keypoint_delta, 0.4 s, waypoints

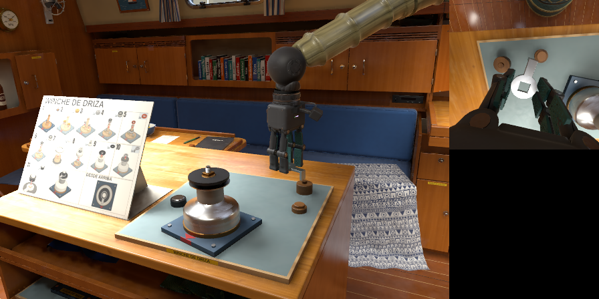R 137 320 842, 0 100 0, -72 0 -69, 46. Base. Camera 435, -2 32 95, 100 5 0

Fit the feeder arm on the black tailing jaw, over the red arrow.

R428452451509501461489501536 B500500500
